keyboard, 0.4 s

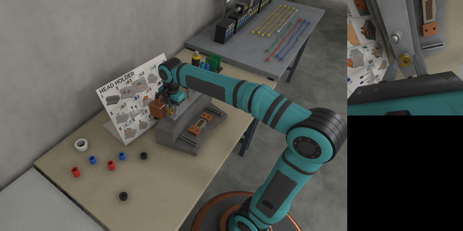R -6 786 795, 0 100 1, 81 0 -58, 41. Base. Camera 949, 0 72 70, 100 -1 0

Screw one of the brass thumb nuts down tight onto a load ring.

> a1 q43
